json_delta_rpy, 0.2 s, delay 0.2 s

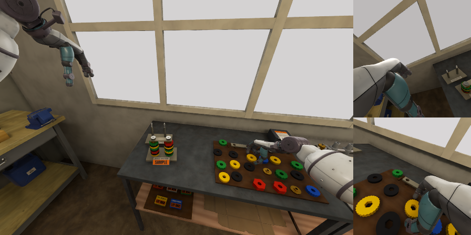R 780 -406 27, -5 28 -96, 99 16 0, 43, tips 20 15 149, 21 102 150, 9 54 93. L 668 461 530, 0 0 -100, -99 -17 0, 119, tips 22 14 152, 30 -130 154, 6 -130 154. Base. Camera 172 10 661, 85 9 -52, 10 -99 0

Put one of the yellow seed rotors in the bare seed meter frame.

{"right": {"position": {"x": 0.1, "y": 0.0, "z": -0.7}, "grip": 0.29, "thumb": {"thumb_x": -0.5, "thumb_y": 1.5, "thumb_z": 1.0}, "index": {"index_x": 0.0, "index_y": -1.7, "index_z": 0.2}}}
